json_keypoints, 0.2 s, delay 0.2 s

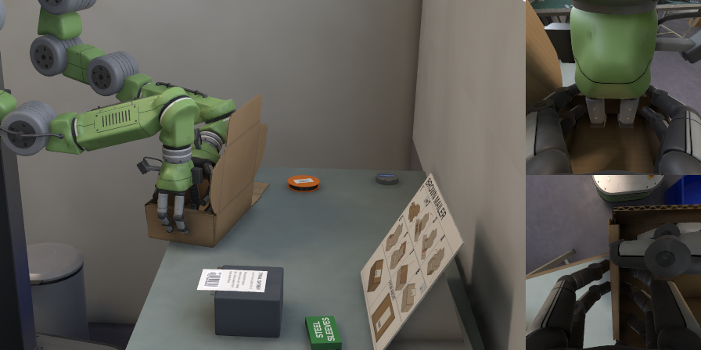R 482 -128 818, 0 0 -100, 6 100 0, 7, tips 18 -9 145, 18 13 145, -18 13 145, -18 -9 145. L 482 -107 864, -5 -86 -50, -100 6 0, 88, tips 18 52 147, 18 -53 147, -18 -52 147, -18 52 147. Base. Camera 1072 -1578 1519, -25 90 -35, 96 27 0
{"right": {"points": [481.8, -128.0, 938.0, 481.0, -141.1, 818.0, 482.6, -114.6, 818.1], "thumb": [18.3, -9.4, 145.2], "index": [18.4, 13.1, 144.6], "middle": [-18.4, 13.3, 144.8], "ring": [-18.4, -9.1, 144.6]}, "left": {"points": [487.9, -3.5, 924.4, 427.7, -103.7, 863.9, 535.6, -110.3, 864.2], "thumb": [18.2, 51.6, 146.7], "index": [18.4, -52.5, 146.6], "middle": [-18.4, -52.5, 146.9], "ring": [-18.4, 52.1, 146.7]}, "base": [0.0, 0.0, 0.000]}

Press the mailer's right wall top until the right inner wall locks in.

{"right": {"points": [481.9, -127.8, 936.9, 481.3, -137.6, 816.9, 482.5, -117.7, 816.9], "thumb": [18.0, -8.2, 144.3], "index": [18.4, 10.3, 143.7], "middle": [-18.4, 11.4, 144.3], "ring": [-18.4, -4.8, 143.4]}, "left": {"points": [488.0, -1.6, 918.7, 427.7, -101.8, 858.2, 535.8, -108.5, 858.5], "thumb": [18.0, 52.1, 146.8], "index": [18.4, -52.9, 146.6], "middle": [-18.4, -52.2, 146.9], "ring": [-18.4, 52.4, 146.7]}, "base": [0.1, -0.1, 0.000]}
